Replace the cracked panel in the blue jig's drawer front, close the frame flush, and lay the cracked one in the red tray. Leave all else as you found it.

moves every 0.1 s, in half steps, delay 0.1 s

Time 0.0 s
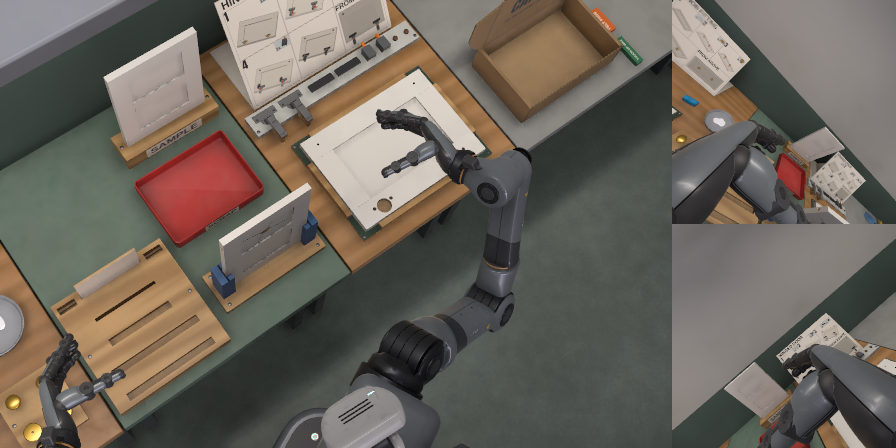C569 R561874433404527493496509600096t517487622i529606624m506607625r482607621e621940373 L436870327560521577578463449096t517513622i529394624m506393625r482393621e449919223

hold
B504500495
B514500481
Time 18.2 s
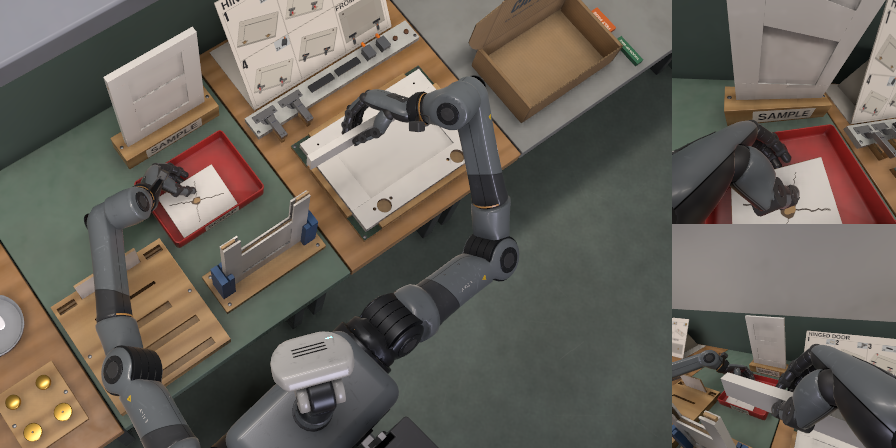C569 R547890445449578464439496579008t517533623i525558624m506557624r487556620e619919394 L459968448570569519552468421030t517477624i526430625m506430625r485429621e444925331

L497480503510500508500
L498460499508500506500
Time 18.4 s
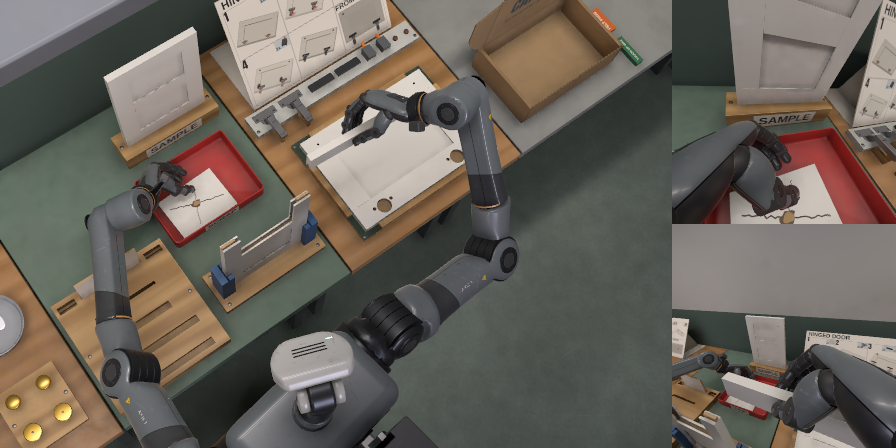C569 R547890445449578464439496579008t517533623i525558624m506557624r487556620e619919393 L459966449568570522553473420030t517477624i526430625m506430625r485429621e443926329

L494442491507500504500
L490422486507500504500
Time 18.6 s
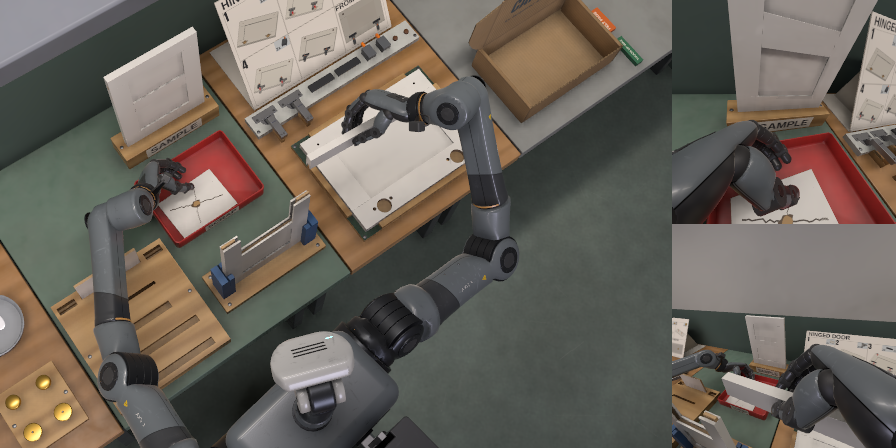C569 R547890445449578464439496579008t517533623i525558624m506557624r487556620e619919393 L458962449567570523554475419030t517477624i526430625m506430625r485429621e440925327

L487406478508500506500
L480404466510500506500
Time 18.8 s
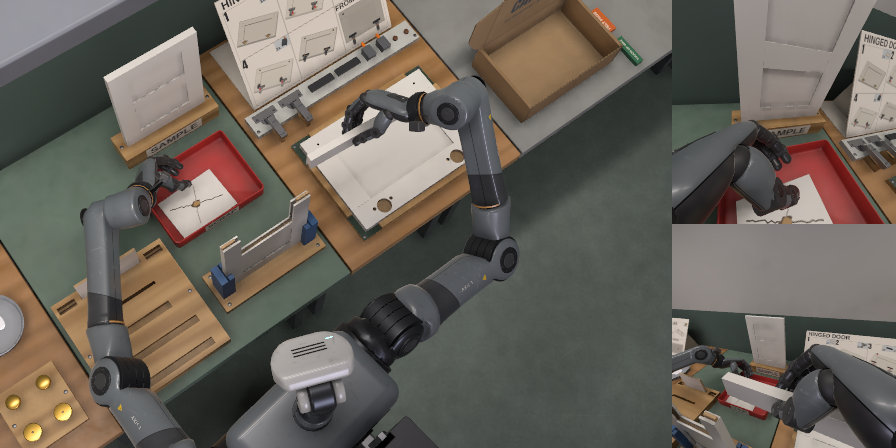C569 R547890445449578464439496579008t517533623i525558624m506557624r487556620e619919393 L457953447566571525554479419030t517477624i526430625m506430625r485429621e435923325

L471414454510500506500
L458438436510498506500
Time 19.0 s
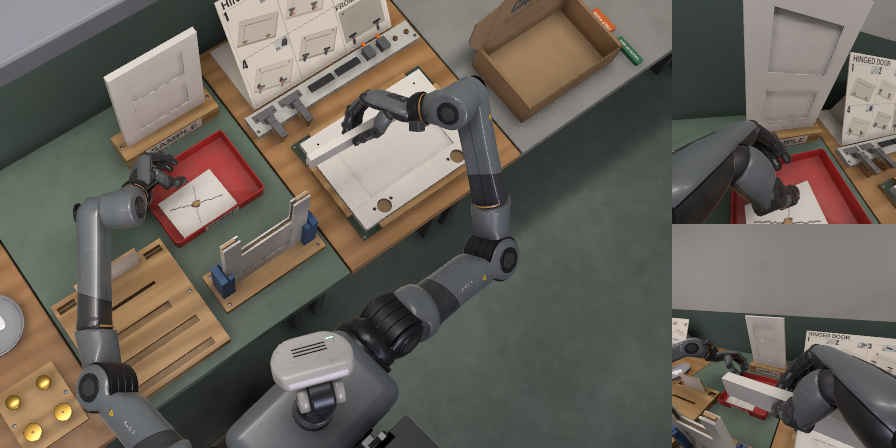C569 R547890445448578464439496579008t517533623i525558624m506557624r487556620e619919393 L455942443564572528555484418030t517477624i526430625m506430625r485429621e430921319

L450464419512500505500e454522418
L446490412510500506500
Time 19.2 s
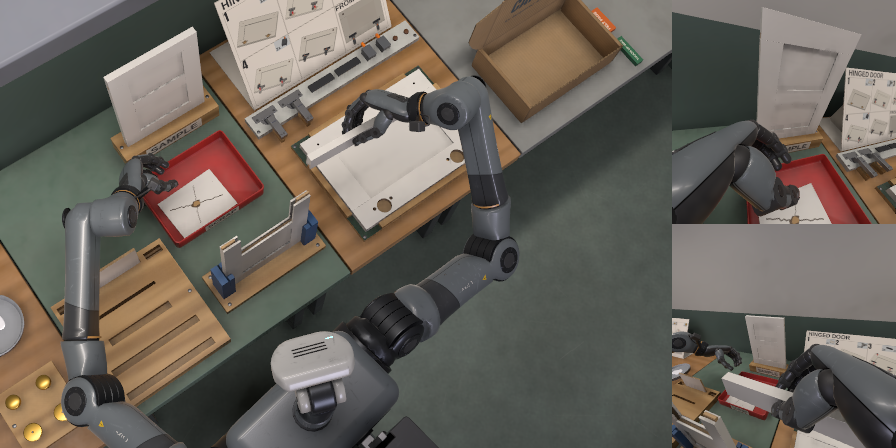C569 R547890445448578464439496579008t517533623i525558624m506557624r487556620e619919393 L448936433561572533556490418030t517477624i526430625m506430625r485429621e424923310

L444504410510500506500
L442508411509500504500
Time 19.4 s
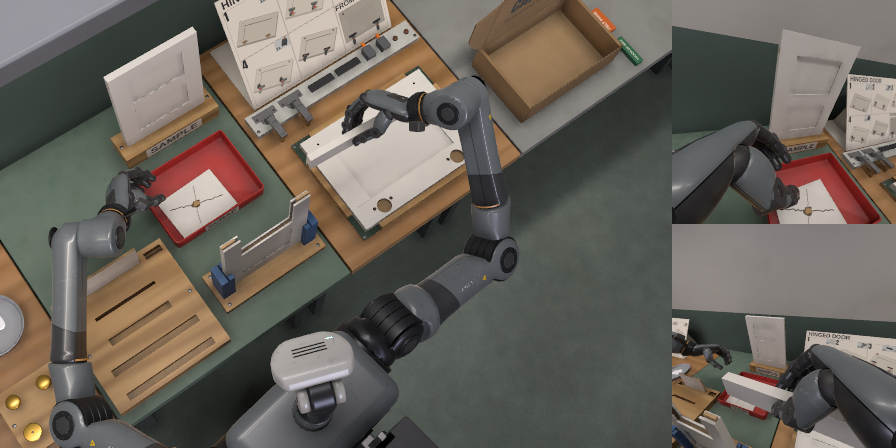C569 R547890445449578464439496579008t517533623i525558624m506557624r487556620e619919393 L444936425559572535557493418030t517477624i526430625m506430625r485429621e420926300

L442512409507502504500
L444512410508502506500e492522403
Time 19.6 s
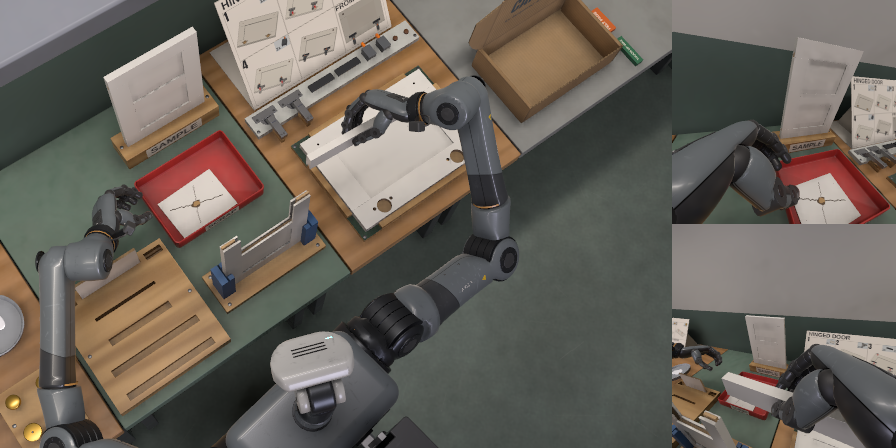C569 R547890445448578464439496579008t517533623i525558624m506557624r487556620e619919393 L437936416558572538557497418030t517477624i526430625m506430625r485429621e418928289

L443512409510500506500e499522402
L447510416509500504500e505516408
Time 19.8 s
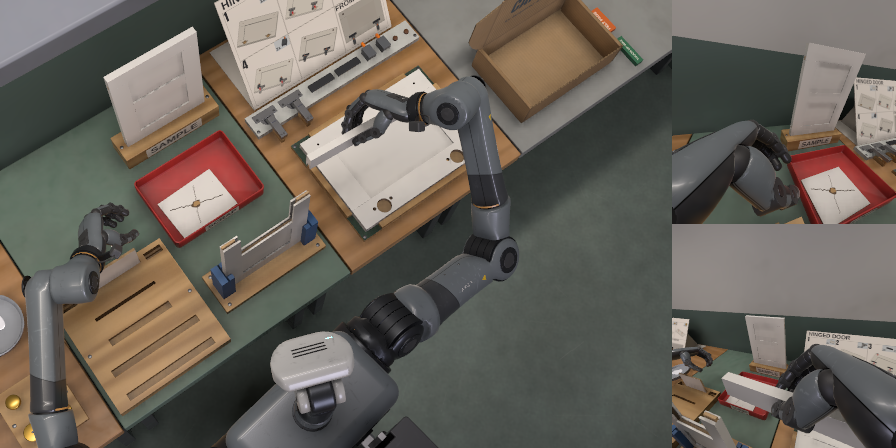C569 R547890445448578464439496579008t517533623i525558624m506557624r487556620e619919393 L431938406556573540557502418030t517477624i526430625m506430625r485429621e418930278

L454508427507500503500e507510424
L464508445505500503500
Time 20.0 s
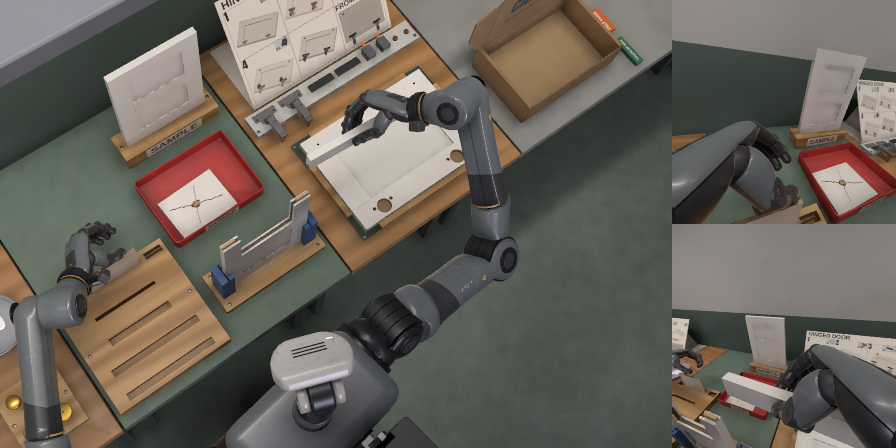C569 R547890445449578464439496579008t517533623i525558624m506557624r487556620e619919393 L425939395554572544557506418030t517477624i526430625m506430625r485429621e419931269

L478506466
L488502484
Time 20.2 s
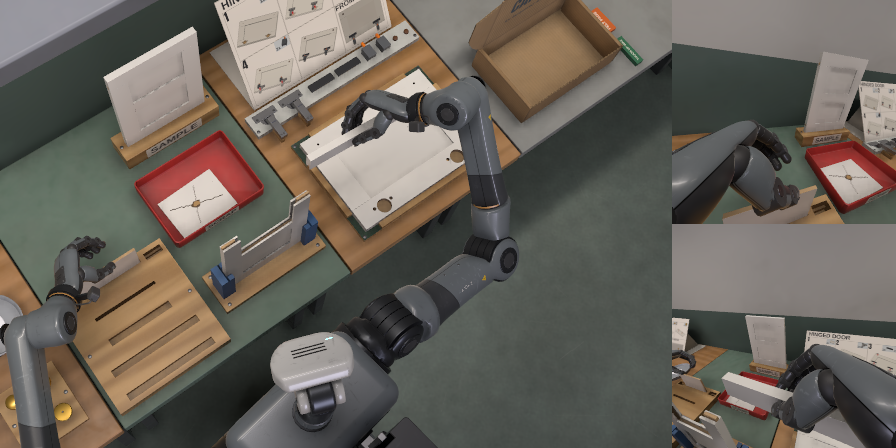C569 R547890445449578464439496579008t517533623i525558624m506557624r487556620e619919394 L422939391553572544557508418030t517477624i526430625m506430625r485429621e419932265

L497502495500500500500
hold
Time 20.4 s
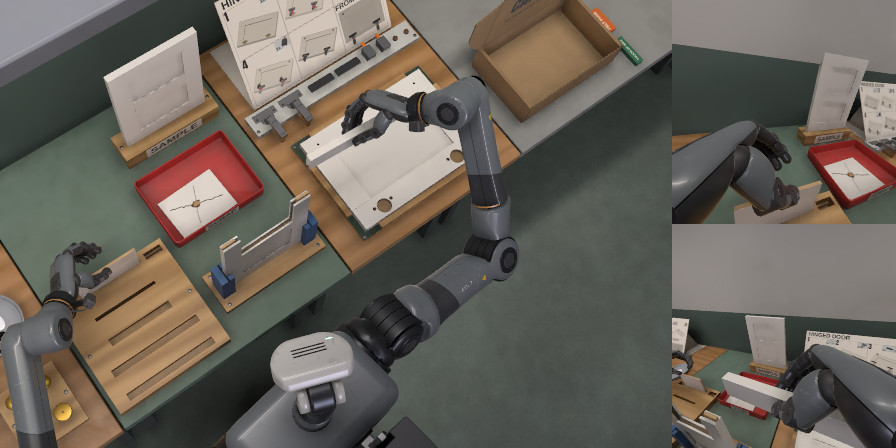C569 R547890445449578464439496579008t517533623i525558624m506557624r487556620e619919394 L421940390554572544557508418030t517477624i526430625m506430625r485429621e420932264

hold
L499516502t500497500i500503500m500503500r500502500
